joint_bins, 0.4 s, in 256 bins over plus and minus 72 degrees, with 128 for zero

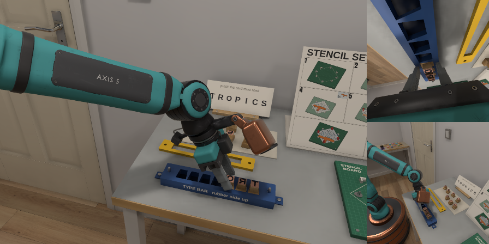R joints -12 -7 122 -29 47 62, 634 46 42, 41 -27 -87, 54 84 0, 41. Camera 369 -419 542, 26 80 -54, 96 -29 2

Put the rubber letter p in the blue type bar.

123 128 122 130 135 128 94
